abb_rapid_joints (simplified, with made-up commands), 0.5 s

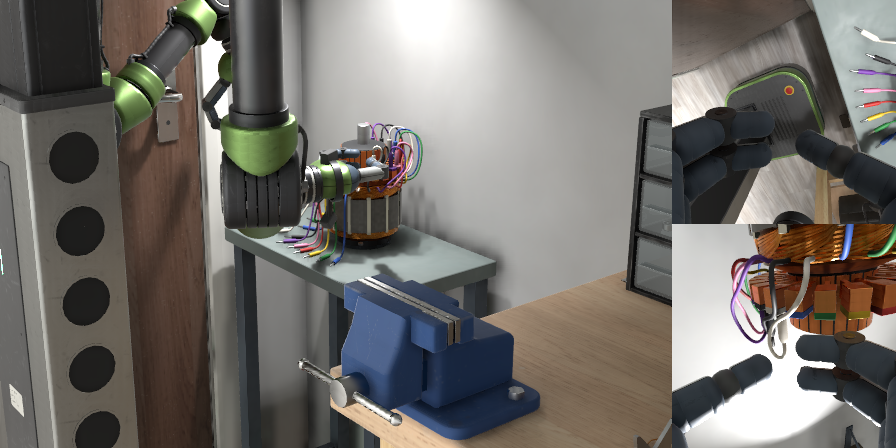R joints -60 -4 82 -94 -77 13, 486 98 174, 92 39 3, -39 92 0, 14, tips 0 -16 129, 12 16 131, -12 15 130. L joints 16 -15 140 21 -103 145, 334 272 209, -18 8 -98, 86 -47 -19, 13, tips 0 16 130, 12 -14 131, -12 -14 131. Torso joints 665. Base. Camera -619 -1353 672, 55 77 -32, 81 -59 -1
T_ROB_R: MoveAbsJ [-59.9,-3.6,82.4,-93.9,-77.4,12.8], v10, fine, tool0;
T_ROB_R: g_MoveTo 14.5;
T_ROB_R: Set_thumb [0.0,-16.1,129.5];
T_ROB_R: Set_index [11.5,15.8,130.9];
T_ROB_R: Set_middle [-11.5,15.2,130.4];
T_ROB_L: MoveAbsJ [16.0,-15.0,140.3,20.8,-103.2,144.7], v10, fine, tool0;
T_ROB_L: g_MoveTo 13.3;
T_ROB_L: Set_thumb [0.0,16.0,129.7];
T_ROB_L: Set_index [11.5,-14.4,130.8];
T_ROB_L: Set_middle [-11.5,-14.4,130.8];
Set_torso [665.4];
Set_base [0.0,0.0,0.0];

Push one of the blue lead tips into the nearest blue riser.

T_ROB_R: MoveAbsJ [-61.7,-5.8,92.2,-76.0,-79.7,-10.6], v150, fine, tool0;
T_ROB_R: g_MoveTo 13.9;
T_ROB_R: Set_thumb [0.0,-16.3,129.9];
T_ROB_R: Set_index [11.5,15.6,131.1];
T_ROB_R: Set_middle [-11.5,15.1,130.5];
T_ROB_L: g_MoveTo 13.4;
T_ROB_L: Set_thumb [0.0,16.2,130.0];
T_ROB_L: Set_index [11.5,-14.5,130.7];
T_ROB_L: Set_middle [-11.5,-14.5,130.7];
Set_base [-0.1,0.0,0.0];
